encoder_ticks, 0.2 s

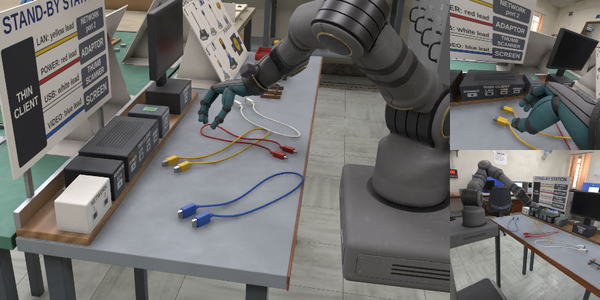R joints -51 48 -90 137 117 56 -57, 459 -131 112, 39 36 -84, 74 -67 5, 24, tips 13 21 105, 18 58 106, 4 58 106. Torso joints 516. Base. Camera 253 924 552, 14 -89 -43, -99 -17 2
1462,2594,1020,3601,3381,2684,1399,24,13,21,105,18,58,106,4,58,106,516,0,0,2048

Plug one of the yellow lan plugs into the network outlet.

1531,2632,1096,3559,3424,2667,1368,24,13,20,104,18,58,106,4,58,106,516,0,0,2048
